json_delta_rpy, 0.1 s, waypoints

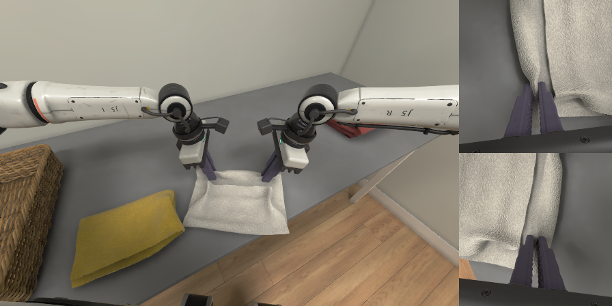R 461 -75 823, 5 21 -98, 100 7 7, 8. L 459 94 814, 7 -20 -98, -100 -7 -5, 10. Base. Head 6 46. Camera 150 8 1235, 69 7 -72, 10 -100 0

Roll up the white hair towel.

{"right": {"position": {"x": 5.0, "y": 0.7, "z": 15.6}, "rotation": {"roll": 0.1, "pitch": -0.1, "yaw": 0.1}, "grip": 0.05}, "left": {"position": {"x": 3.7, "y": 0.7, "z": 12.9}, "rotation": {"roll": 0.0, "pitch": 0.4, "yaw": 0.0}, "grip": 0.06}}
